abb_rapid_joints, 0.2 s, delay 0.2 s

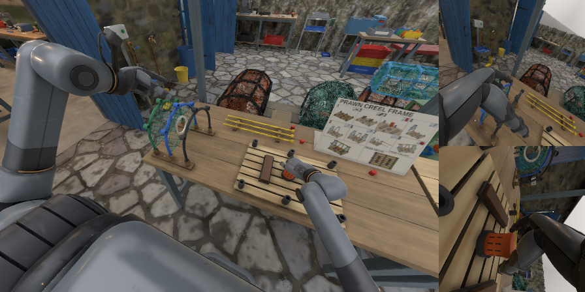R joints 8 26 -29 107 20 -41 -46, 612 -119 89, 68 -15 -71, 32 94 11, 52, tips 16 0 124, 28 92 125, 6 44 74, -13 40 66. L joints -13 57 53 129 -111 82 -101, 452 368 440, 58 -52 -63, -63 -78 6, 71, tips 17 13 122, 29 -105 124, 6 -44 75, -13 -40 67. Torso joints 706. Base. Camera 122 33 659, 61 28 -74, 42 -91 0
T_ROB_R: MoveAbsJ [8.3,25.7,-29.2,107.0,20.2,-40.6,-45.8], vmax, fine, tool0;
T_ROB_R: g_MoveTo 51.5;
T_ROB_R: Set_thumb [16.4,-0.1,123.8];
T_ROB_R: Set_index [27.7,91.8,125.0];
T_ROB_R: Set_middle [5.6,44.0,74.0];
T_ROB_R: Set_ring [-13.1,40.0,65.8];
T_ROB_L: MoveAbsJ [-12.7,57.0,53.1,129.3,-110.9,82.1,-101.4], vmax, fine, tool0;
T_ROB_L: g_MoveTo 70.8;
T_ROB_L: Set_thumb [16.8,13.0,121.8];
T_ROB_L: Set_index [29.0,-104.9,123.5];
T_ROB_L: Set_middle [5.6,-43.8,75.0];
T_ROB_L: Set_ring [-13.1,-40.0,67.0];
Set_torso [705.8];
Set_base [0.0,0.0,0.0];

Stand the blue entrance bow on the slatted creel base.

T_ROB_R: MoveAbsJ [7.2,26.0,-29.1,109.7,19.3,-42.2,-45.0], vmax, fine, tool0;
T_ROB_R: g_MoveTo 51.7;
T_ROB_R: Set_thumb [16.6,0.2,123.8];
T_ROB_R: Set_index [27.6,92.1,125.0];
T_ROB_R: Set_middle [5.6,44.0,75.0];
T_ROB_R: Set_ring [-13.1,39.9,66.5];
T_ROB_L: MoveAbsJ [-12.7,56.9,53.2,129.3,-110.8,82.1,-101.4], vmax, fine, tool0;
T_ROB_L: g_MoveTo 70.7;
T_ROB_L: Set_thumb [16.8,12.6,122.0];
T_ROB_L: Set_index [29.1,-105.0,123.5];
T_ROB_L: Set_middle [5.6,-44.2,75.1];
T_ROB_L: Set_ring [-13.0,-40.0,66.9];
